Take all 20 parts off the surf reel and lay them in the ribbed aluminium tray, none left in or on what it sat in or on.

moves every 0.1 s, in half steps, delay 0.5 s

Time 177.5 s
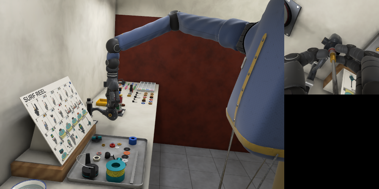C515 R463603572501600498545498411012t500482657i515517660m485516660e554471612

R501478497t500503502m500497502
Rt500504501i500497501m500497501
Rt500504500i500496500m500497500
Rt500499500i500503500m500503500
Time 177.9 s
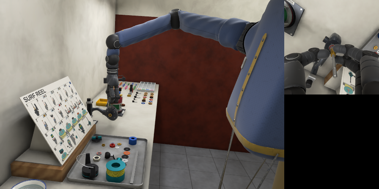C515 R462597572501600499544499410004t500485657i515511658m485511658e555468612

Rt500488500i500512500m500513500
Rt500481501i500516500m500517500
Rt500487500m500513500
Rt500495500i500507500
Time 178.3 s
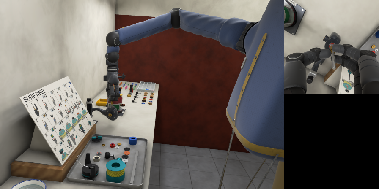C515 R462595572501600499544499410000t500488658i515508660m485508660e555467612

Rt500501500
hold
Rt500501500
hold
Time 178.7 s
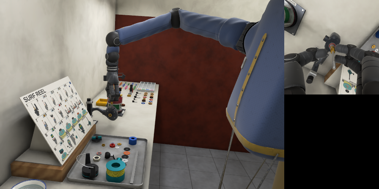C515 R462595572501600499544499410027t500473659i515522660m485522660e555467612

R502506496
R502520496
R504532495
R504536495498498501500
R502534496
R502526496
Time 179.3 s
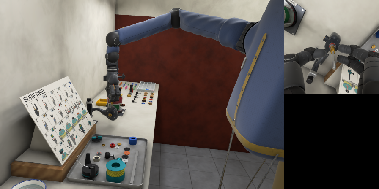C515 R462595572501600499544499410028t500474659i515525660m485525660e555468612

R502514496
hold
hold
hold
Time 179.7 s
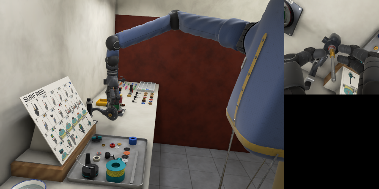C515 R463602572501600498545498411028t500474659i515525660m485525660e554472612

hold
R501498497
R501500497
Rt500502500i500498500m500498500
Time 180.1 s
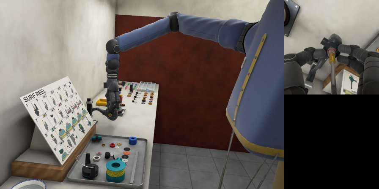C515 R463605571501600498545498411028t500474659i515525660m485525660e553473612

Rt500505500i500495500m500495500
R502500499
Ri500495500m500495500
Rt500502501i500495500m500495500
Rt500502501i500495500m500495500
R502498496t500503501i500495500m500495500
Rt500498500i500500499m500495500
Rt500498500i500500499m500495500
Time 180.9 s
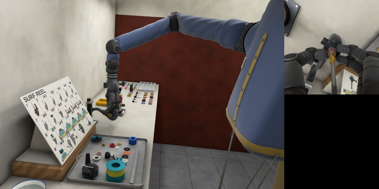C515 R462605572501600498545498411020t500478658i515520660m485520660e553473612

Rt500500499i500499499m500501500
Rt500503500i500497500m500500499
Rt500505499i500496499m500499499
Rm500497499
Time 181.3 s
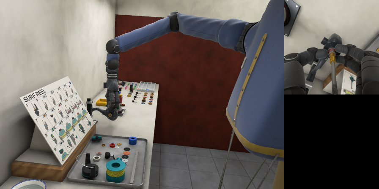C515 R463605572501600498545498411014t500480659i515517661m485515660e553473612

R503500498i500495498
Rt500504498
hold
hold
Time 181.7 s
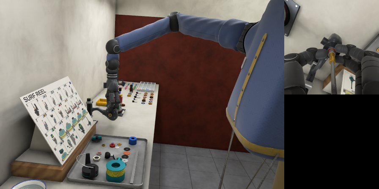C515 R463605571501600498545498411013t500480658i515517660m485513660e553473612

R502494499
R502488499
R502484499
R503482498
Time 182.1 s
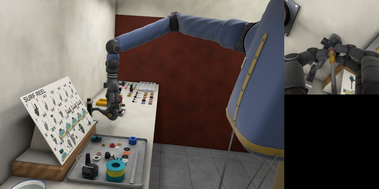C515 R463605571501600498545498411012t500480658i515517660m485513660e553473612

R502478496t500503499i500495497
R502476496t500502499m500498498
R502476499
R502476499t500502500
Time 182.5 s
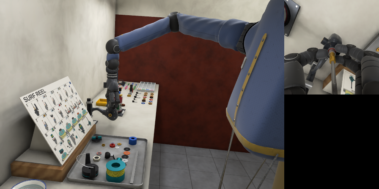C515 R463604572501600498545498411012t500480658i515517661m485513660e554473612

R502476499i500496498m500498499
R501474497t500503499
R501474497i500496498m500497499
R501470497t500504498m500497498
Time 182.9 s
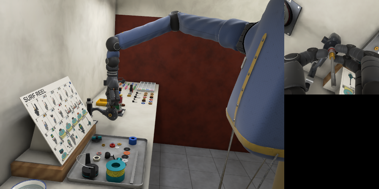C515 R463600571501600498545498411012t500480658i515516660m485513660e555471612

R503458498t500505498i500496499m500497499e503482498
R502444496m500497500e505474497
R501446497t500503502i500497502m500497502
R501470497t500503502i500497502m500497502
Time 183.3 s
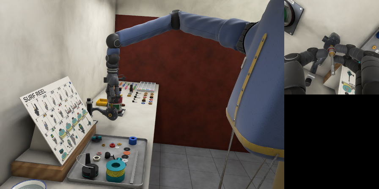C515 R463596571501600498545498411012t500480659i515516660m485513660e556469612

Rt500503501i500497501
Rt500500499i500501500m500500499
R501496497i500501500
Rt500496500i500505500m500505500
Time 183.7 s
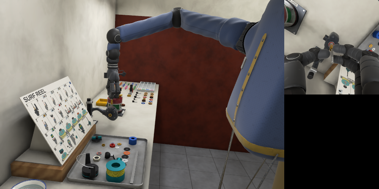C515 R463587571500600498545498411002t500486657i515511658m485509659e558464613

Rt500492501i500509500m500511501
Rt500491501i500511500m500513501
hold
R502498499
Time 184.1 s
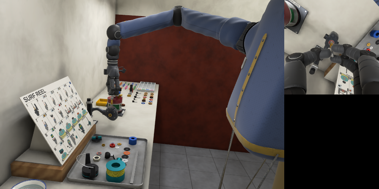C515 R463585572501600498545498411000t500487658i515509660m485507660e557464612

hold
hold
R502500496
R502510496497500499500
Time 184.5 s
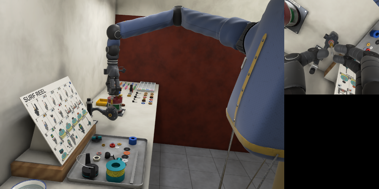C515 R463585572501600498545498411017t500479659i515519660m485518660e557464612

R503524498494500497500
R504538500491500496500
R503548498493500495500
R503552498
R501550497
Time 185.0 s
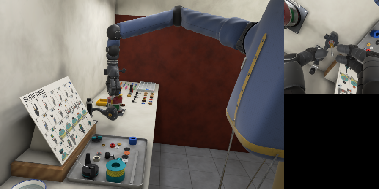C515 R463586572501600498545498411022t500477659i515521660m485521660e557465612

R503538498498500501500e493522500
R503526498e495512499
R501516497e495510499
R501512497
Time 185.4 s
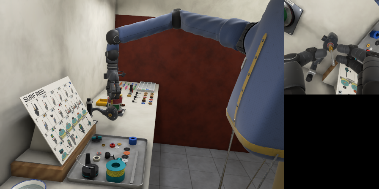C515 R463595572504600493544492411022t500477659i515521660m485521660e555470612

hold
R503500498
Rt500504500i500498500m500498500
Rt500507500i500495500m500495500
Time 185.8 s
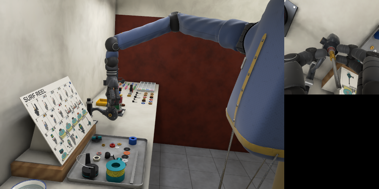C515 R463603572504600492545491411022t500477659i515521660m485521660e554473612

Rm500495500
Rt500500499i500495500m500495500
Rt500499499i500495500m500495500
Ri500495500m500499499
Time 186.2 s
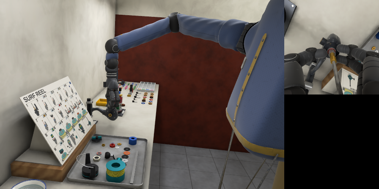C515 R463605571504600492544491411022t500477659i515521660m485521660e554474612

Ri500495500
Rt500501500i500500499m500498499
Rt500503499i500499499m500496499
Rt500504498i500499498
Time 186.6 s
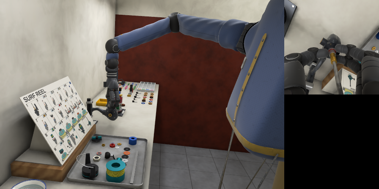C515 R463604572504600492544491411013t500480659i515516660m485516661e554474612

Ri500497499m500495498
Rt500505498
hold
Rm500494497
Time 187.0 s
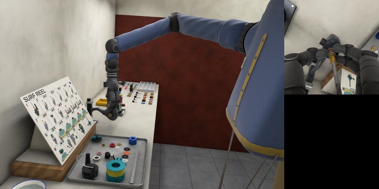C515 R463604571504600492545491411012t500479659i515513660m485516660e554474612

hold
hold
R501496497
R501492497
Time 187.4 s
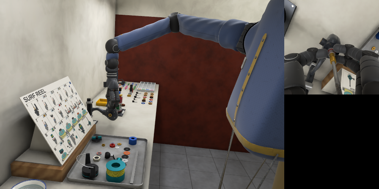C515 R463604572504600492544491411012t500480659i515513660m485516661e554474612

R501488497
R502488499
R502486499
R501484497
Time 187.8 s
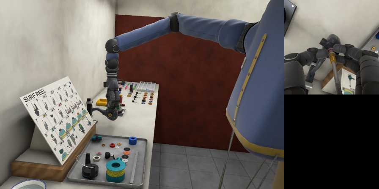C515 R463604572504600492544491411012t500480659i515513660m485516661e554474612

R501480497
R501480497
R501480497
R501480497
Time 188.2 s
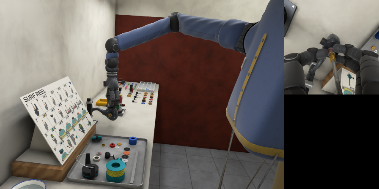C515 R463603572504600492544491411012t500480659i515513660m485515661e555473613

R501478497
R501478497
R501478497t500505497m500493496
R501480497t500506497i500497498
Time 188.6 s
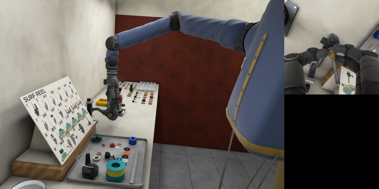C515 R463600572504600492544491411012t500480659i515513660m485515661e555472613

R501480497m500492496
R501478497
R501478497
R501482497
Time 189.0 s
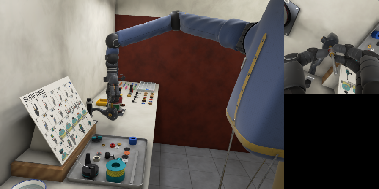C515 R463596572504600492544491411012t500480659i515513660m485515661e556470613

R503488498
Ri500498499m500493496
Rt500505497m500494496
R501496497
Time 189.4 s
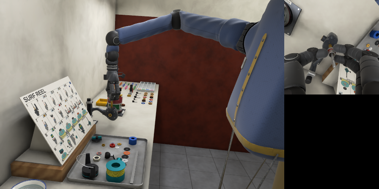C515 R463592572504600492544491411012t500480659i515513660m485515661e557469613

hold
R501486497i500499500
R502472499e501486497
R503454498
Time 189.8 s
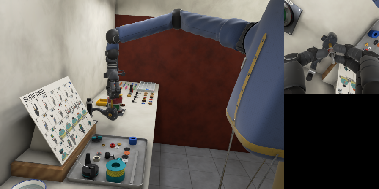C515 R463591572504600492545491411012t500480659i515513660m485515661e557468613

R502440496
R502436496
R501436495
R510450485502504499500
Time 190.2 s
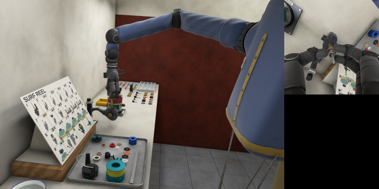C515 R463589572504600492544491411012t500480659i515513660m485515660e557467613

R518466471502510499500
R533500446502516499500e507502505
R549532425503522501500e504518507
R560556409503526501500m500493496e500530507
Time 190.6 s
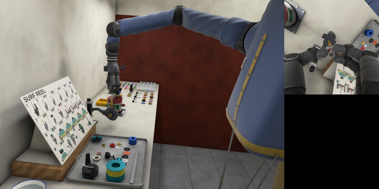C515 R463578572504600492544491411012t500480659i515513660m485515660e560462613

R564564400503530501500t500506497i500498499e490536503
R567568393503532501500t500507496m500492495e480538498
R569566392503532501500e473538493
R569568392500530500500e469540490
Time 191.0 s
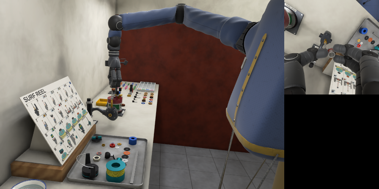C515 R468575564503600493537492407012t500480659i515513660m485515660e561461614

R569568392500530500500m500492496e456544480
R567568393502532499500e444544472
R567568393502532499500e439546466
R563562401502530499500e439548464
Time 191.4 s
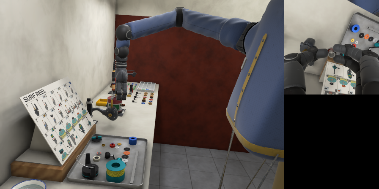C515 R481589543501600495516495401012t500480659i515513660m485515660e557468613

R559556410502526499500e441546463
R544540433500520500500e457536470
R531526454500514500500e472526479
R516512477e488512491
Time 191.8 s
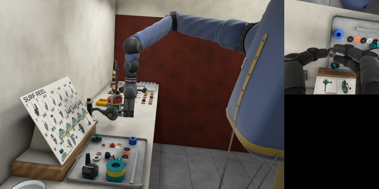C515 R495604521500600497493497400012t500480659i515513660m485515660e545476606

Rt500506497i500499500m500493496e501508502
Rt500505497
hold
hold
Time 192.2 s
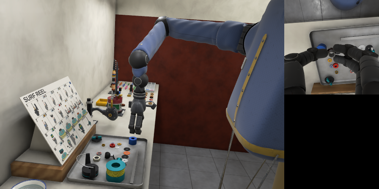C515 R506614504500600498476498403012t500480659i515513660m485515660e533483598

hold
R502512499
R503528501
R504552502
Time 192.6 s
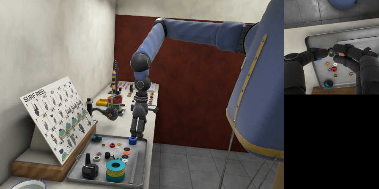C515 R507616503500600498474498403012t500480659i515513661m485515660e533484598

R504566502e496546500
R505562501e497540499
R502544499
R504530500t500506497
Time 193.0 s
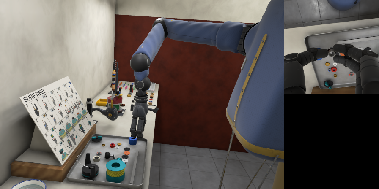C515 R507618503500600498474498403012t500480659i515513661m485515660e532486598

R502520499t500504498m500495498
Rt500501499i500499500m500498499
R501500497t500499500i500501500m500501500
Rt500497500i500502500m500502500
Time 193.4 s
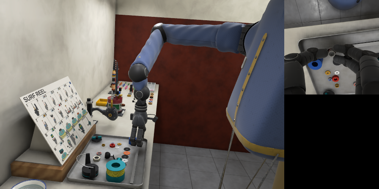C515 R507630504500600498474498403012t500480659i515513661m485515660e531494597

Rt500496500i500504500m500504500
Rt500495500i500507500m500506500
Rt500499500i500507499
hold
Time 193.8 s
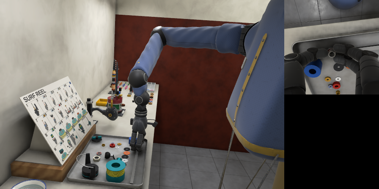C515 R507634504500600498474498403012t500480659i515513661m485515660e531496597

Rm500501500
Rt500501500
hold
hold
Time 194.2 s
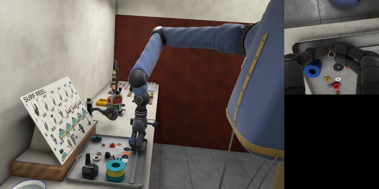C515 R507634504500600498474498403021t500475659i515518661m485520660e531496597

R502490499501500502500
R503484501
R504486511
R508492521
R509496527
R509498527
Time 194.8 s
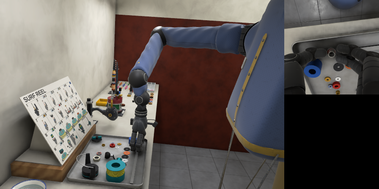C515 R507634504500600498474498403023t500477659i515522660m485522660e531496597

R507498524e526496524
R507498519e520494518
R506496510
hold
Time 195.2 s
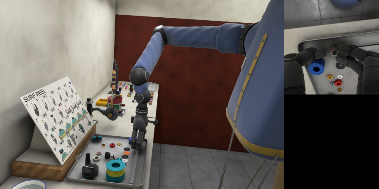C515 R508632507499600498474498403023t500477659i515522660m485522660e535495600

R502496499
hold
hold
hold
